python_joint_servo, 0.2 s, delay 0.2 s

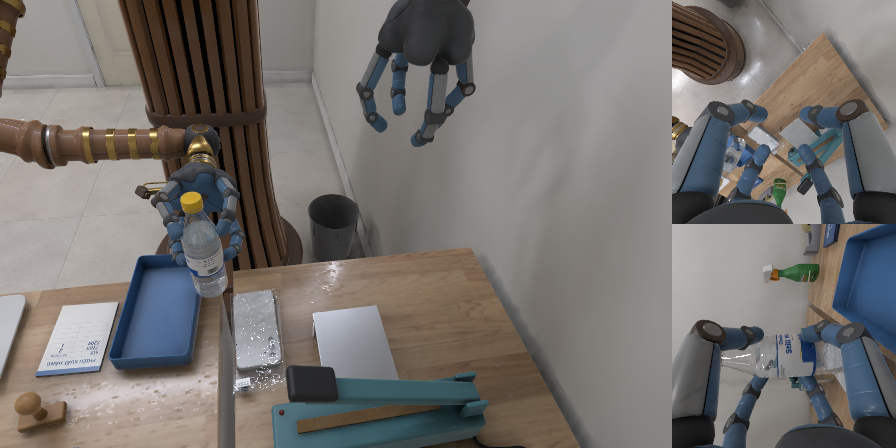R joints 32 50 -120 114 -45 -92 -39, 654 37 163, 100 5 -6, -8 71 -70, 80, tips 0 -52 178, 50 -2 179, 0 48 178, -48 0 178. L joints -37 95 81 109 -98 -97 -161, 629 378 375, -1 0 -100, -1 100 0, 69, tips 0 44 178, 44 -1 179, -1 -44 178, -45 0 179. Torso joints 450. Camera 1165 141 703, -69 17 -70, 18 98 6
right.servo_j([0.555, 0.875, -2.099, 1.982, -0.780, -1.613, -0.680])
right.gripper.move(0.080)
right.move_thumb(0.000, -0.052, 0.178)
right.move_index(0.050, -0.002, 0.179)
right.move_middle(0.000, 0.048, 0.178)
right.move_ring(-0.048, 0.000, 0.178)
left.servo_j([-0.653, 1.655, 1.405, 1.895, -1.705, -1.701, -2.815])
left.gripper.move(0.069)
left.move_thumb(0.000, 0.044, 0.178)
left.move_index(0.044, -0.001, 0.179)
left.move_middle(-0.001, -0.044, 0.178)
left.move_ring(-0.045, 0.000, 0.179)
torso.move(0.450)

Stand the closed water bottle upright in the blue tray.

right.servo_j([0.740, 0.956, -2.210, 2.051, -0.788, -1.568, -0.622])
right.gripper.move(0.065)
right.move_thumb(-0.001, -0.037, 0.173)
right.move_index(0.027, 0.010, 0.171)
right.move_middle(0.012, 0.026, 0.170)
right.move_ring(-0.024, -0.012, 0.169)
left.servo_j([-0.654, 1.654, 1.405, 1.896, -1.704, -1.700, -2.815])
left.move_middle(-0.001, -0.044, 0.179)
